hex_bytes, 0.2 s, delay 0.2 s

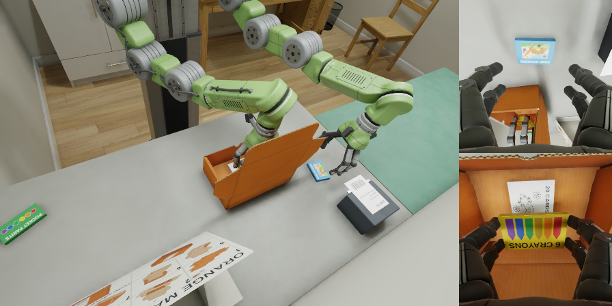R 147 621 454, -1 100 0, 87 1 49, 90, tips 18 -56 147, 18 50 147, -18 51 147, -18 -55 147. L 395 620 493, -33 94 -9, 27 0 -96, 93, tips 18 55 147, 18 -54 147, -18 -55 147, -18 54 147. Base. Camera 1554, 9 78 61, 99 -11 0

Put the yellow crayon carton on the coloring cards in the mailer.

8067FF8B28008008006828007E380380083380C8008348018007BF80D800800800800800800423800800800800800800800800800800800800800800800
